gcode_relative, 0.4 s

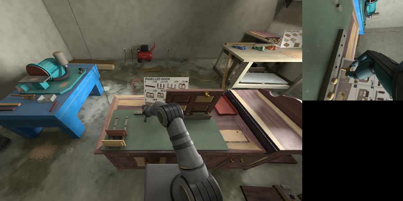R 635 187 85, 47 -43 -77, 67 74 1, 4, tips 13 28 105, 13 51 106, 6 38 53. Base. Head 0 45. Camera 22 160 807, 71 0 -71, 0 -100 0

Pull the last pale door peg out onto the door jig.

G91 G1 X0.7 Y-0.7 Z-1.8 A-0.2 B-0.2 C-0.2 S0.0
